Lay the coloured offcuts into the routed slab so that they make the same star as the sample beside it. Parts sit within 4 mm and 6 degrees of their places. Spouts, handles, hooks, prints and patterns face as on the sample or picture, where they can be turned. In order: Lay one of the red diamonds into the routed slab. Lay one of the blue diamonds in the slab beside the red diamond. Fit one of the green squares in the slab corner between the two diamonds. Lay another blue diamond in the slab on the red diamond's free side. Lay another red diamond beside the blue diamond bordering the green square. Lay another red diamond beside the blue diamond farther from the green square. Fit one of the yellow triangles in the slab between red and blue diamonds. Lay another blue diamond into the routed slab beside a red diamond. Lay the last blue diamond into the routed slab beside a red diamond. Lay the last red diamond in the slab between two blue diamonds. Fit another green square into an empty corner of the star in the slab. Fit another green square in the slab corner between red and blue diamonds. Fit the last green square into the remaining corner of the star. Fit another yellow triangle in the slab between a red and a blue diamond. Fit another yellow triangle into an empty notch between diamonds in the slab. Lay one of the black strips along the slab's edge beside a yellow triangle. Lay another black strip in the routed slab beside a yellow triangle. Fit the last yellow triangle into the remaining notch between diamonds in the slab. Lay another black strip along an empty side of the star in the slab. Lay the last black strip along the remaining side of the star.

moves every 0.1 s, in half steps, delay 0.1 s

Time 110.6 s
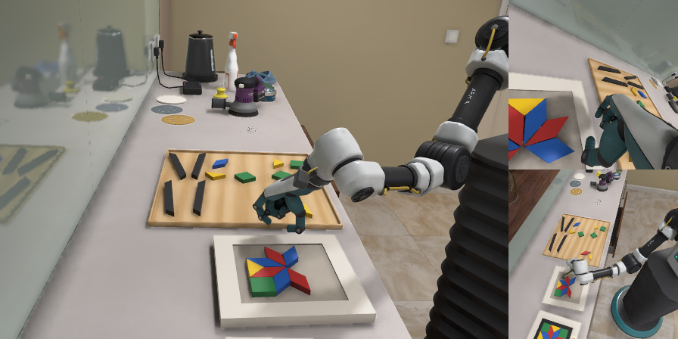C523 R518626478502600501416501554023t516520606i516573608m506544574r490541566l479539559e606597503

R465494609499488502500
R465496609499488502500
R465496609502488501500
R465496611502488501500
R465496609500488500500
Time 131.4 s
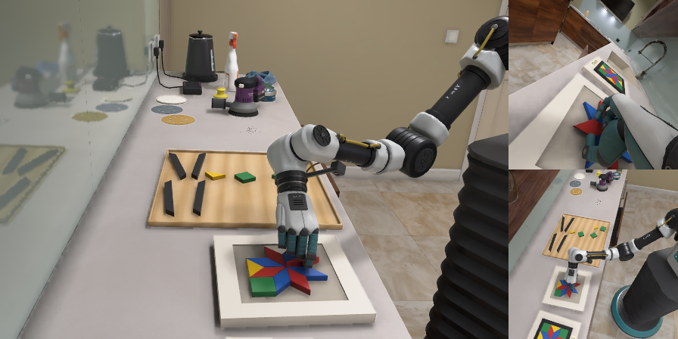C523 R531632451503599484513484402017t517524607i517568608m506545562r490542556l478542550e595594515

hold
Rt500501499i500502499m500499504r500499502l500500502
Ri499501499m500499506r500499506l500499503
R504496495r500499505l501498506
R504496493m500500506l500499503
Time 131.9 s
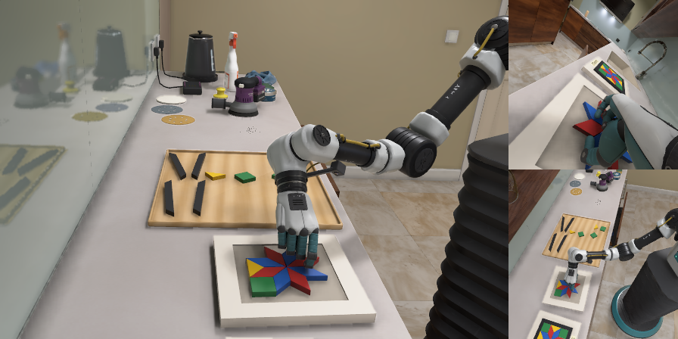C523 R531632451503599484513484402022t517521607i517572608m506544566r490541558l478541552e595594515

R504496493m500500505r500500502l501498503
Rt499500500m500499505r500500502l501499503
Rl501499503
Rr500500502
Rr500500502l500500502
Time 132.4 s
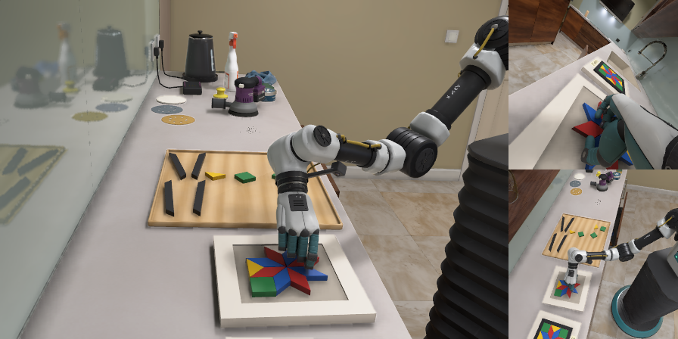C523 R531632450503599484513484402022t517521607i517572608m506543573r490540563l479539558e595594514

Rr500500502
R503490499r500500502
R503478499
R498470512500504500500
R492470535500510500500
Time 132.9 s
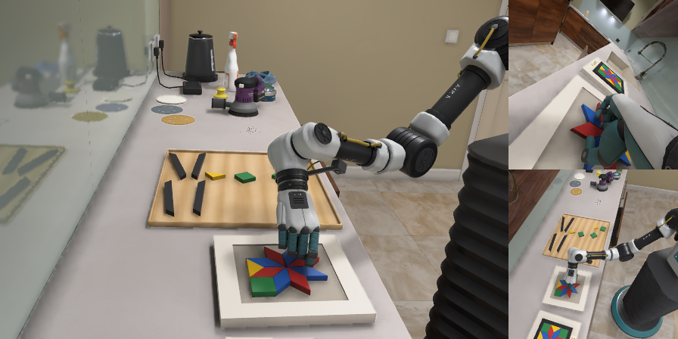C523 R531629450503599484512484402022t516521607i517572608m506543574r490540566l479539560e594594514

R487478563500518500500t499493501i499506501
R480484584502524501500
R477490598504528499500
R472494607504530499500i500502500
R472496609504532499500
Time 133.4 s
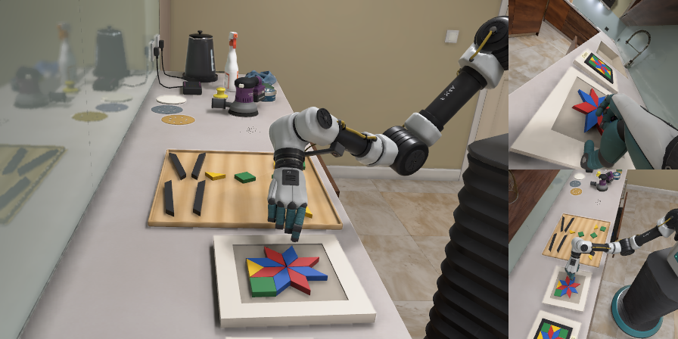C523 R526626468500599486495486401031t515515608i516578609m506543574r490540566l479539560e595598527

R470496612506532500500
R472496613506532500500
R473496611506532500500
R471498611507532498500
R471496611507532498500
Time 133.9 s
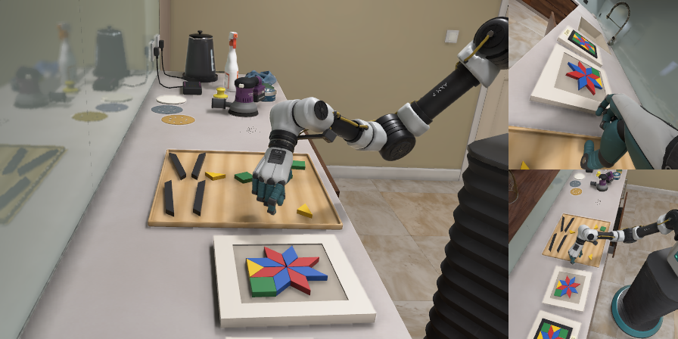C523 R517626498497600491466491406032t515515608i516579608m506543574r490540566l479539560e595597557

R470496612507532498500
R470496612505532497500
R470496614505532497500
R470496612505532497500
R471498611505532497500
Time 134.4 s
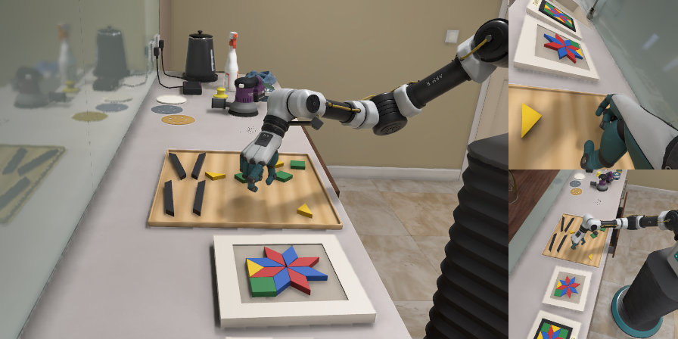C523 R510626523498600496444495417032t515515608i516579608m506543574r490540566l479539560e596589576

R470500612505532497500
R470504606505530497500
R474510597505528497500
R479516580503524499500
R485520564502518501500
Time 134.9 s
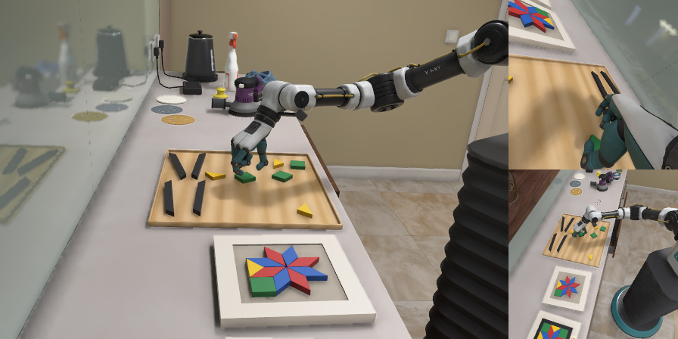C523 R503628549500600500425500434032t515515608i516579608m506543574r490540566l479539560e596577590

R489518545502514501500
R494516530502510501500
R497510516
hold
R500498500500500500500
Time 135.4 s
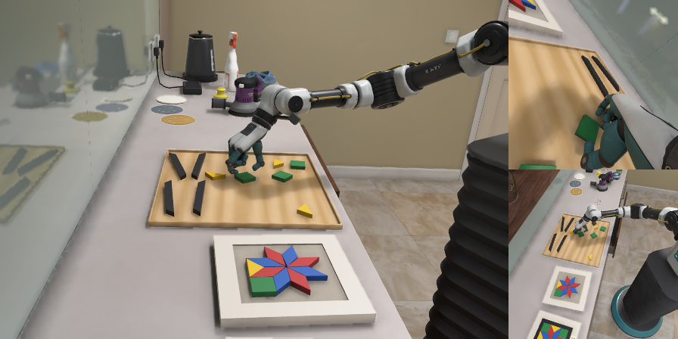C523 R500632558500600500420500441032t515515608i516579608m506543574r490540566l479539560e597576592

hold
hold
R504504495
R506512496
R504518495
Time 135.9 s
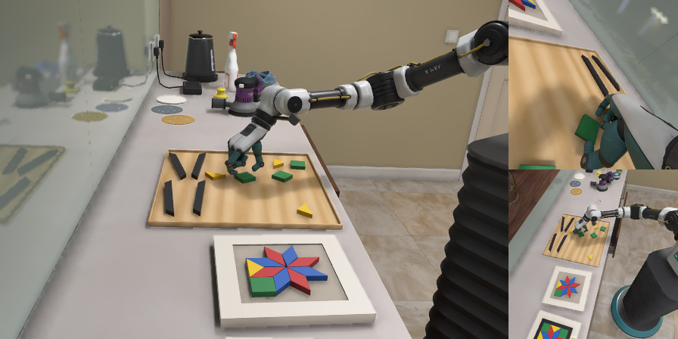C523 R500634558500600500420500441032t515515608i516579608m506543574r490540566l479539560e597577591

R503516499
R503510499
hold
hold
Rt501504499i501495499
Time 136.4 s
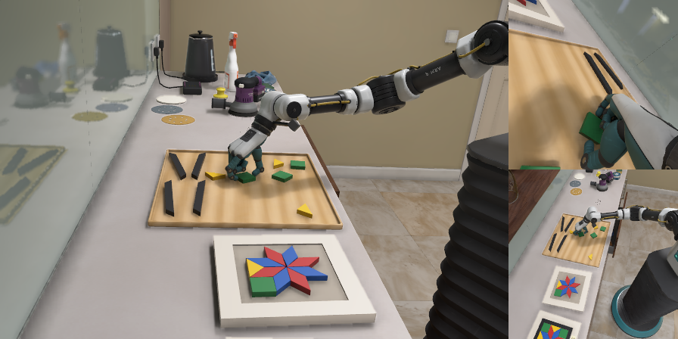C523 R500636558500600500420500441032t515515608i516579608m506543574r490540566l479539560e597579590

Rt501505499
hold
Rt500505500i500495500
Rt500500499i500499500
Rt500502499i500497499m500500499r500500499l500500499
R501498498t501504499i501496498m500500497r500500497l501500497
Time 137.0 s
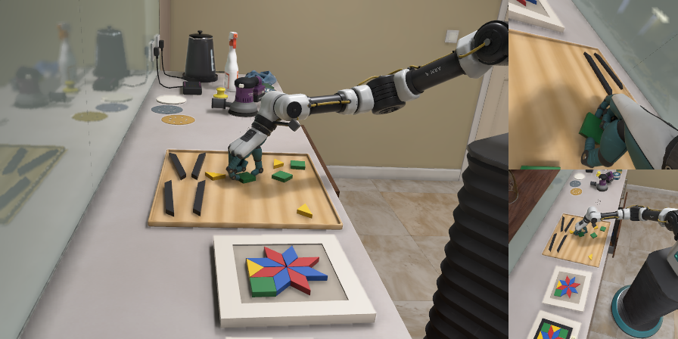C523 R501636558500600500420500441025t516518606i517574608m506543574r490540566l479539560e597579590

hold
Rt500505499i500495499m500500497r500500497
Rm500500497r500500497l501500497
Rm500500497
Ri501495499m500500497r500500497
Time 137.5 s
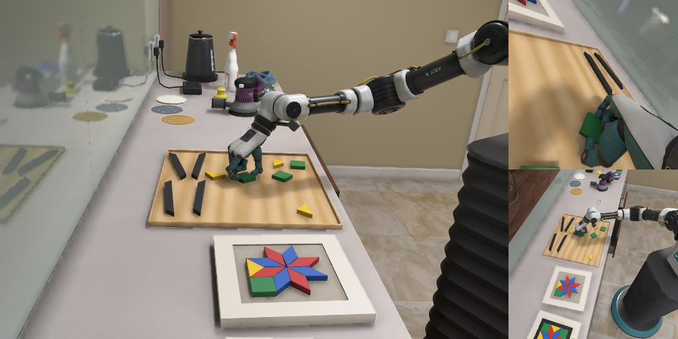C523 R500636558500600500420500441024t516520606i517573607m506543569r490540562l480539556e597579589

R503490499m500500497r500500497l500500498
R503478499
R505464491500498500500m500500497r500501497l500501498
R510454478500496500500
R515452455500490500500
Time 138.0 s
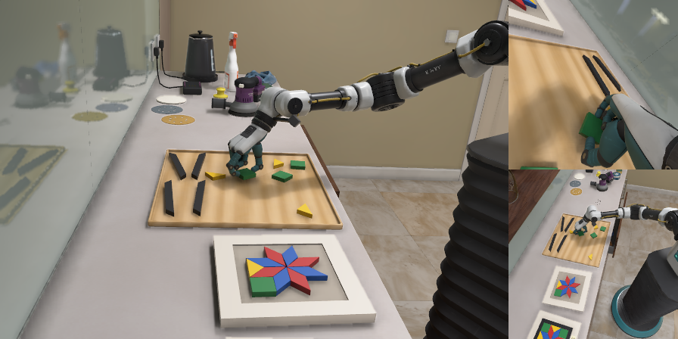C523 R501631556500600500420500440024t516520607i517573608m506543564r491541557l479540552e597576592

R522456434500484500500m500501499r499501499l500501499
R528466412500478500500
R531478396503474497500
R533488389503474497500m500501499r500501499l500501499
R533492384504472495500
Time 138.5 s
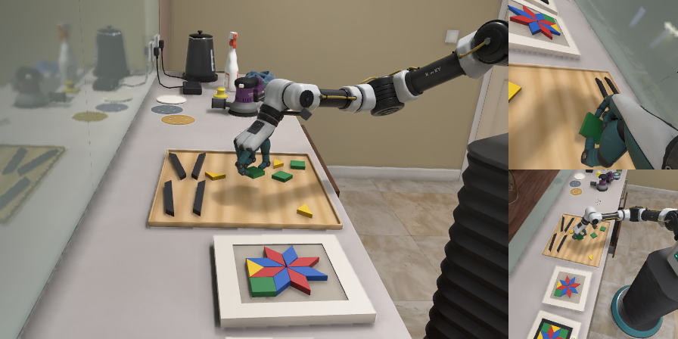C523 R506625538501600501431501428024t516520607i517573608m506544563r490542557l479541551e596579588

R534496387504472495500
R535496385506472496500
R534496387505474497500
R534496387505474497500
R536496388505472497500
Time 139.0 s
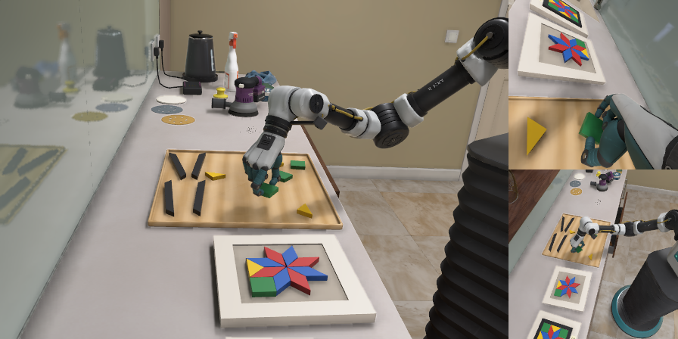C523 R515624509503600506451507413024t516520607i517573608m506545563r490542556l478542551e594596558

R537498386505472497500
R536498388505472497500
R536496388505472497500
R536496388507472498500
R536496388506474500500
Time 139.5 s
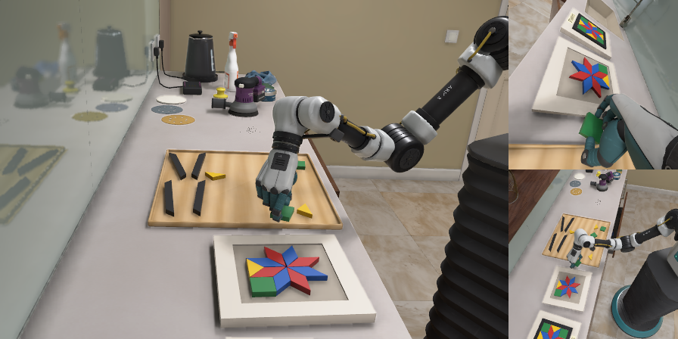C523 R522625484504599511471511405024t516520607i517573608m506545563r490542556l478542551e594599534

R535496389506474500500
R535496389506474500500
R536496388506472500500
R538498388504472499500
R535500396504474499500
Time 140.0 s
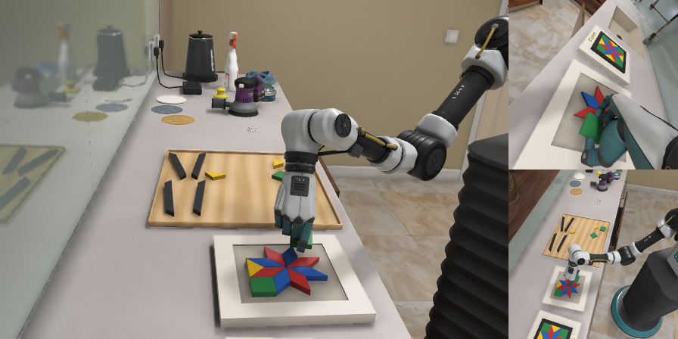C523 R530625457501599517493517402024t516520607i517573608m506545563r490542556l478542551e597593507

R532504405502478501500
R527508420502480501500
R522512436500484500500
R518510453500488500500
R513508468499492502500
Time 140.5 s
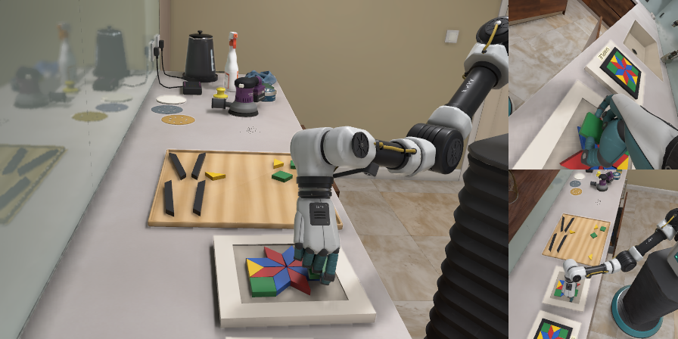C523 R536627437499598519510519402024t516520607i517573608m506545563r490542556l478542551e599583492

R509504480
hold
hold
hold
hold
R502504501498502499500
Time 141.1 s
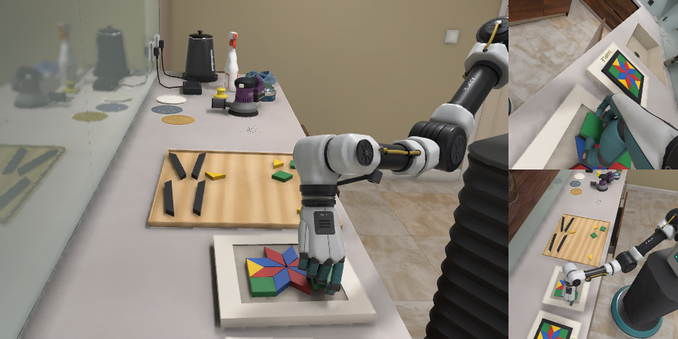C523 R538629434498598519513519403024t516520607i517573608m506545563r490542556l478542551e599581489

R499512502
R499516502
R500514500
R502508501
hold
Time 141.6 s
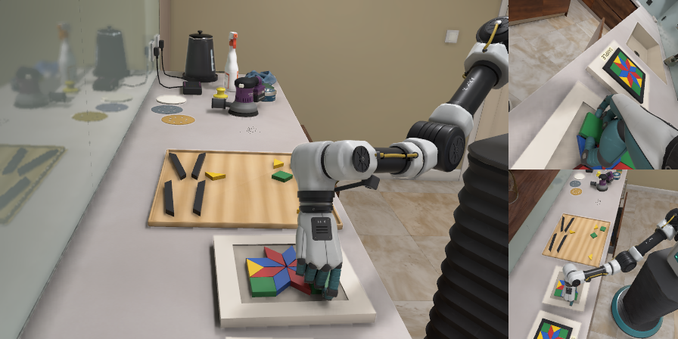C523 R537632434498598518512518402024t516520607i517573608m506545563r490542556l478542551e599581490

hold
R502496501
hold
Rt500503499i500496499r500501500
R504498501t500501500i500499500
Rt500499500i500501500r500499500
Rt498497500i500503500r500499500
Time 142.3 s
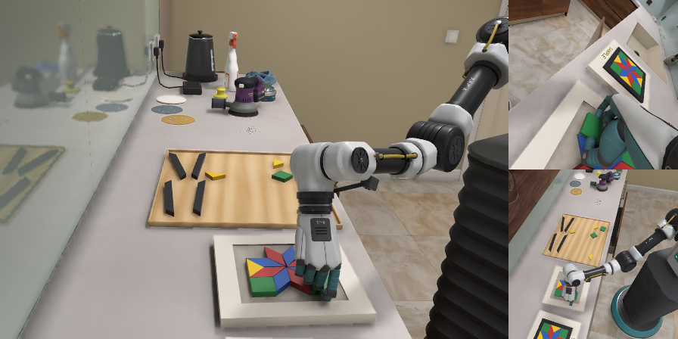C523 R537633434498598518512518402025t516520607i517574608m506545563r490543556l478542551e599582490

Rt498495501i500504500
R503496499t500496501m500499502r500500501l500499501
Rt501498500m500499506r500498503l501497503
Ri499501500m500498507r500499506l500498505
Rm500499507r500499504
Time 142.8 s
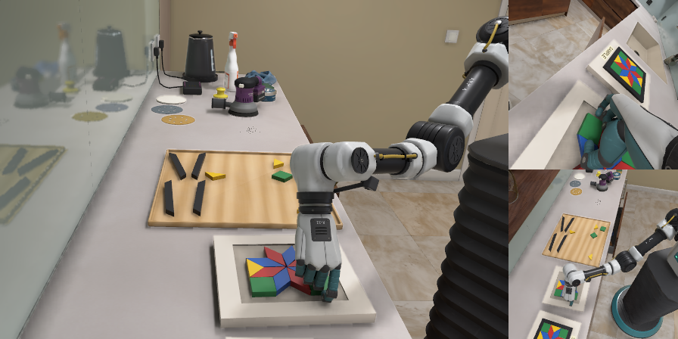C523 R537632434498598518512518402031t516515607i517578608m506544566r490541558l479539553e599581490

R503496503m500500506r500500503
R503496505r500500502l500501503
R503496505
Rm500500501r500500502l501500502
Rr500500502l500500501
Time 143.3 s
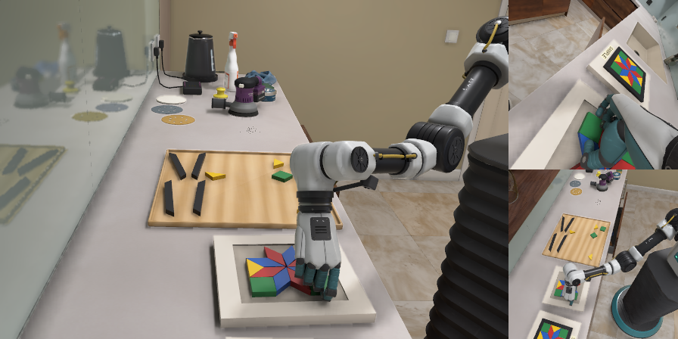C523 R537632435498598518512518402031t516515607i516578608m506543574r490540564l479540558e599582491

Rr500500502l500500501
Rr500500502l500500501
R502492501
R504482501l501499501
R504470501t500500501i500501501
R504462499
R503462499
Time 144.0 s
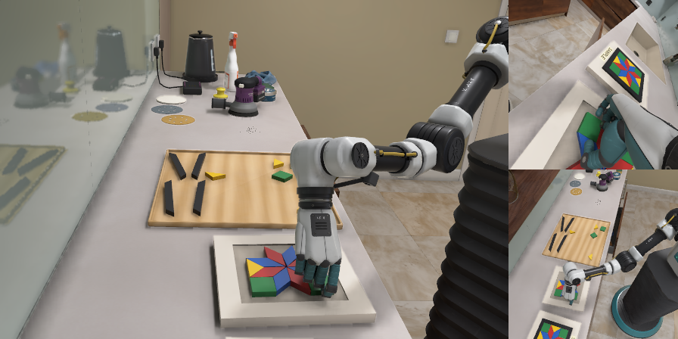C523 R537630435498598518512518402031t516515607i516578608m506543574r490540566l479539560e599582491

R503468499
R503480499
hold
R502494501
hold
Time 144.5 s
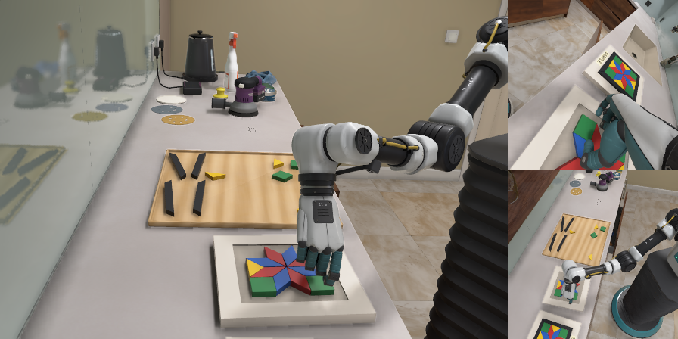C523 R537624435498598518512518402031t516515608i516579609m506543574r490540566l479539560e599581490

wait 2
B500501499
B502508493
B505520483
B510535470
B514547460
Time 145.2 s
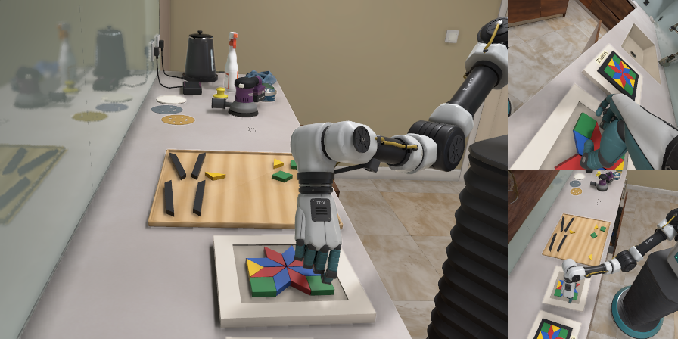C523 R536624436499598517510517402031t516515608i516579609m506543574r490540566l479539560e600581488

B516555453
B517557451
B517556451
B515550456
B512541464
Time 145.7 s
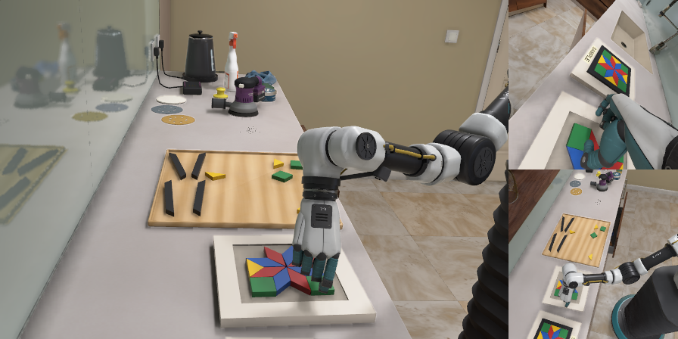C523 R535624429502598518492518402031t516515608i516579609m506543574r490540566l479539560e607581470

B508528475
B504514487
hold
hold
hold
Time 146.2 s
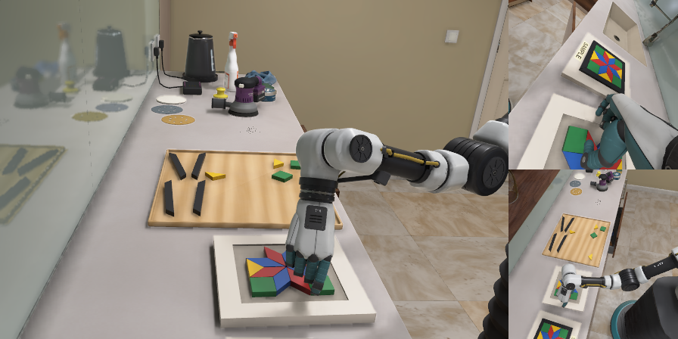C523 R534624428503598518485518403031t516515608i516579609m506543574r490540566l479539560e608581466

hold
hold
R503498503500504500500
R502496520500510500500
R501498540500516500500
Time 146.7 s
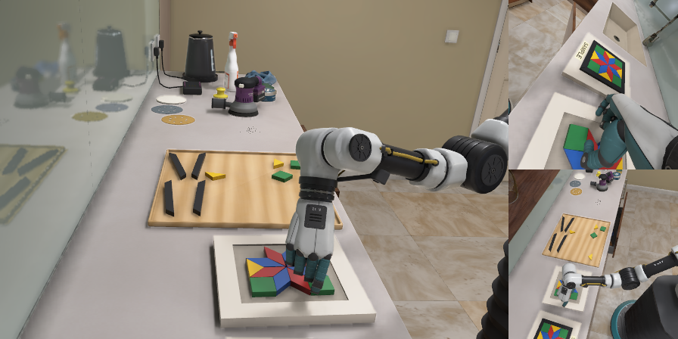C523 R534624429503598517485518403031t516515608i516579609m506543574r490540566l479539560e608581466

R500496551500520500500
R498498563500526500500
R497498571500532500500
R498498580499536502500
R498498586497538503500
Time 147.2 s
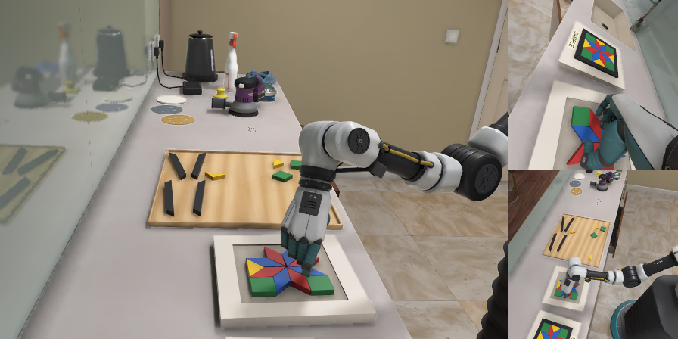C523 R533624442506598516467517407031t516515608i516579609m506543574r490540566l479539560e611589473

R497498590497540503500
R496498592497540501500
R497496590497540501500
R497498590497540503500
R497498590497540503500
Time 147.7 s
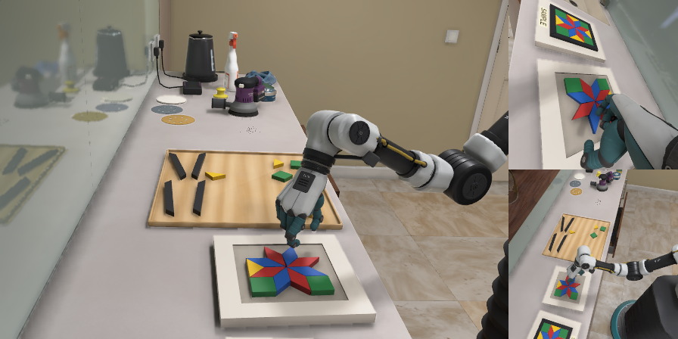C523 R532624464509599511438514423031t516515608i516579609m506543574r490540566l479539560e615597489

R497498590497540503500
R498496588499538504500
R499498590499540504500
R499498590499540504500
R499498590499540504500
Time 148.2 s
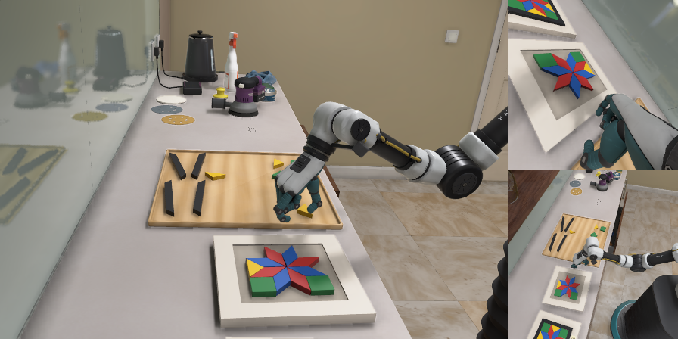C523 R531625486509599506416511447031t516515608i516579609m506543574r490540566l479539560e619601507

R496496592498540506500
R497496590500540506500
R497498590501540504500
R498498588501540504500
R498498588501540504500
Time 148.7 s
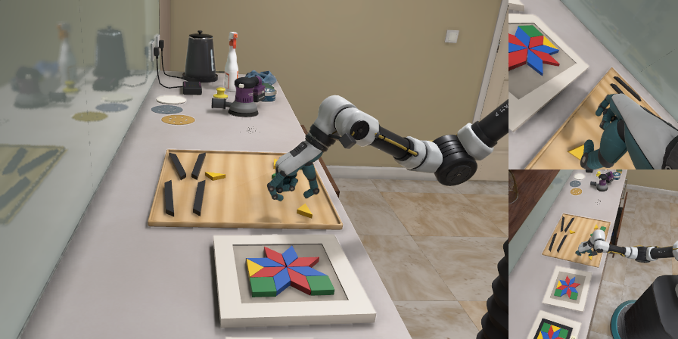C523 R529625508507600502403507479031t516515608i516579609m506543574r490540566l479539560e624601525

R499496590501540504500
R498496588501538504500
R499498590501540504500
R497498590501540504500
R498500588503540505500
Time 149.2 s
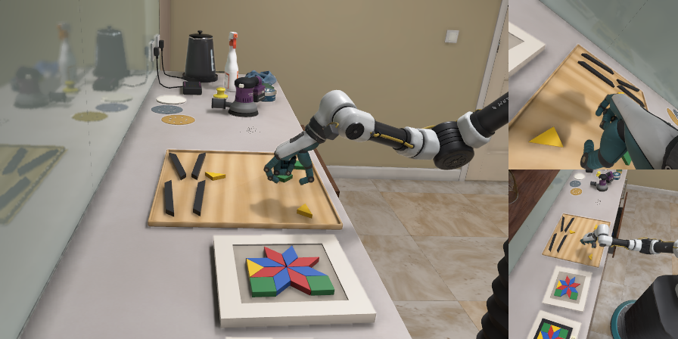C523 R528625532503600500401503516031t516515608i516579609m506543574r490540566l479539560e629595542

R496500585503540505500
R499506584503538505500
R498510580501536503500
R498516573502532501500
R497516558502526501500
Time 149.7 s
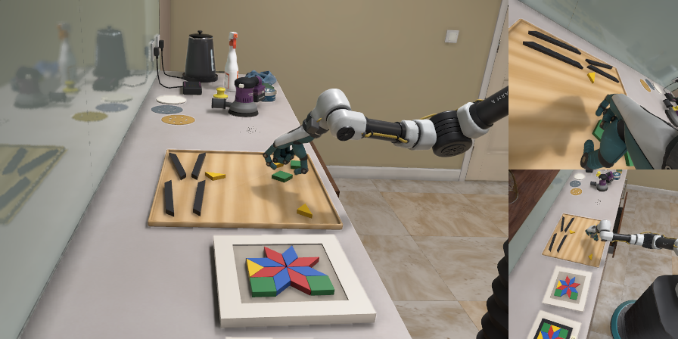C523 R527627552500600500410500544031t516515608i516579609m506543574r490540566l479539560e629591547

R497516546502522501500
R500514532500516500500
R502512520500510500500
R503506509
hold
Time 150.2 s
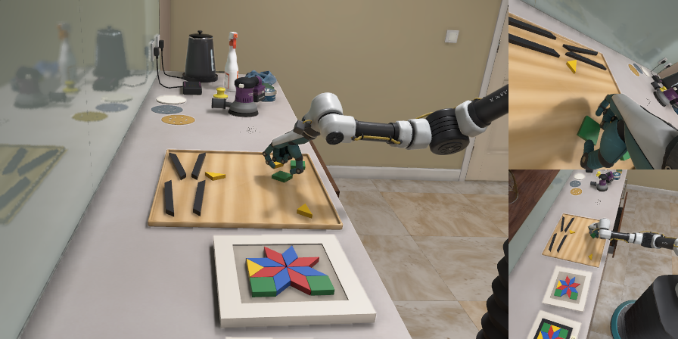C523 R526632563500600500419500558031t516515608i516579609m506543574r490540566l479539560e628591547

hold
hold
R502506501500502500500
R503516503
R503520503
R504516501
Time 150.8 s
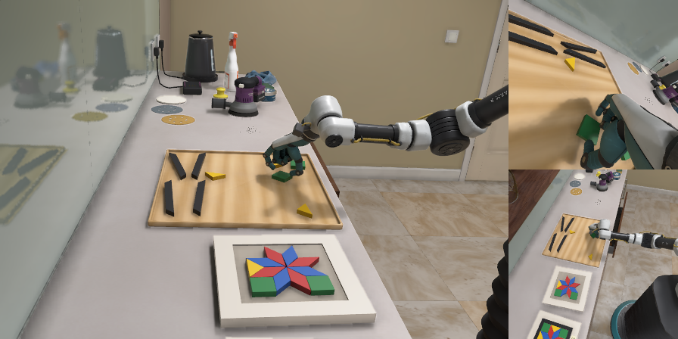C523 R526633563500600500419500559031t516515608i516579609m506543574r490540566l479539560e628591546

R503510499
R503506499
hold
hold
hold
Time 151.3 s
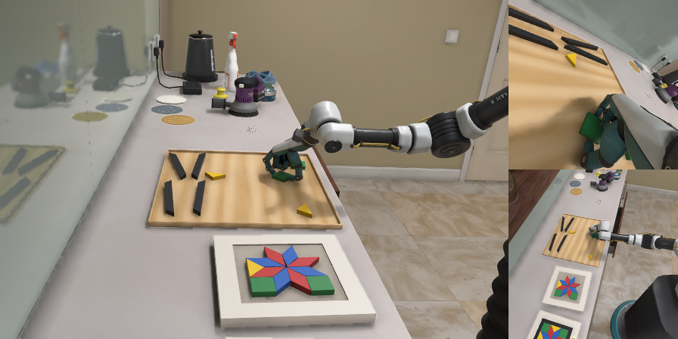C523 R527637564500600500419500559031t516515608i516579609m506543574r490540566l479539560e628592545

Rt501504498i501495499
hold
hold
Rt500505500i500495500
Rt500501500i500498499
Rt500503499i500496498m500500498r500500498l500500498
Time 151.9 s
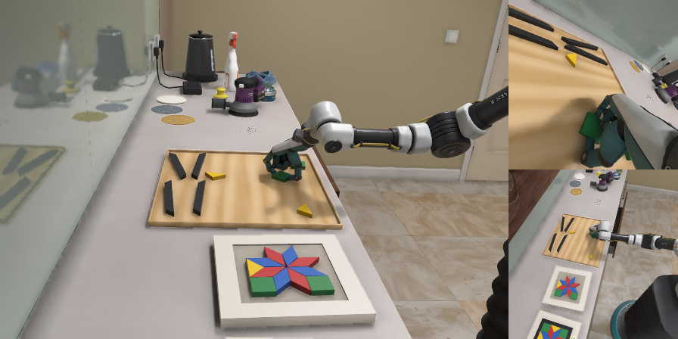C523 R527637564500600500419500559025t516519607i516574608m506543574r490540566l479539560e628592545

Rt500504499i501496498m500500497r500500497
Rm500500497l501500497
Rt500505499i501495499m500500497r500500497
Rm500500497r500500497l501501497
Rm500500497
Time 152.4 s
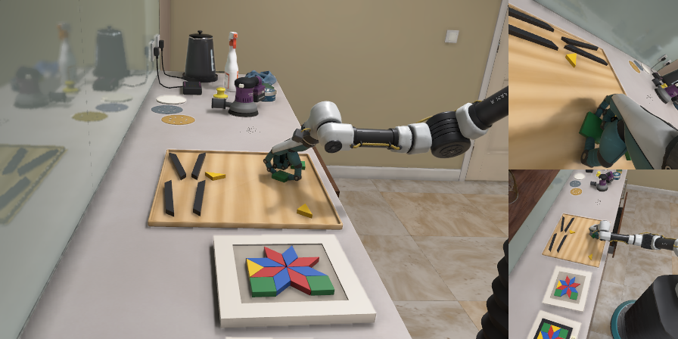C523 R527637564500600500419500559024t516520606i517573607m506543570r491540562l480539557e628592545

Rm500500497r499500497l500500498
Rm500500497r499500497l500500498
hold
Rm500500497r500501498l500501498
hold
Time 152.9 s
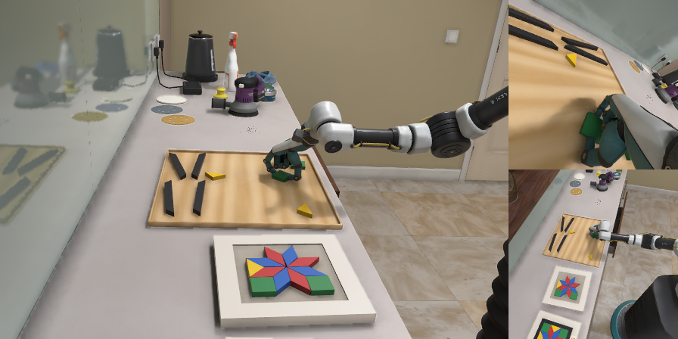C523 R527637564500600500419500559024t516520606i517573607m506544566r490540558l479540553e628592545

R503494499
Rm500501499r500501499l500501499
hold
hold
R501484498m500501499r500501499l500501499
R501472496
